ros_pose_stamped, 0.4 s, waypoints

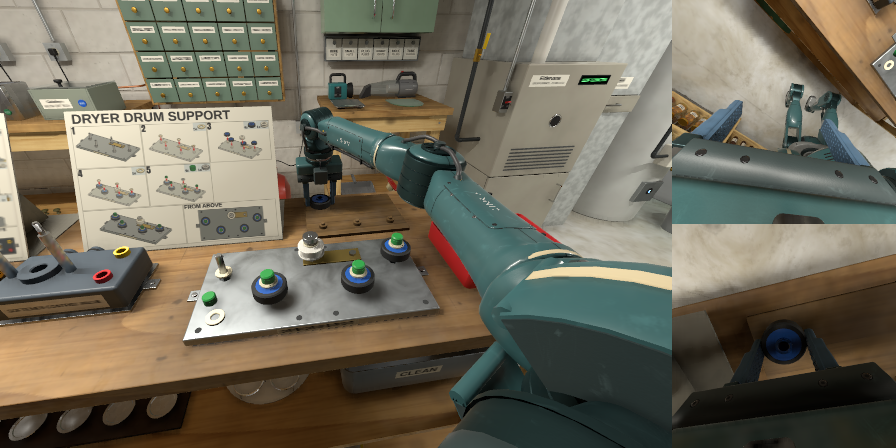R 636 -397 28, 10 -5 -99, -46 -89 0, 56. L 309 271 302, 0 1 -100, 0 -100 -1, 110. Base. Head -37 34. Camera 100 -53 383, 66 -49 -56, -60 -80 0
right_pose: {position: {x: 0.6361, y: -0.3967, z: 0.0276}, orientation: {x: 0.970, y: -0.238, z: 0.054, w: 0.014}}
right_gripper: {position: 0.0558}
left_pose: {position: {x: 0.3095, y: 0.2710, z: 0.3023}, orientation: {x: -1.000, y: 0.000, z: 0.001, w: 0.003}}
left_gripper: {position: 0.1100}
base: {forward: 0.0000, left: 0.0000, turn_left: 0.000}
head: {pan: -0.640, tilt: 0.600}

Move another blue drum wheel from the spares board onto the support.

right_pose: {position: {x: 0.6361, y: -0.3967, z: 0.0376}, orientation: {x: 0.970, y: -0.238, z: 0.054, w: 0.014}}
right_gripper: {position: 0.0458}
base: {forward: -0.0001, left: 0.0000, turn_left: 0.000}
head: {pan: -0.638, tilt: 0.600}
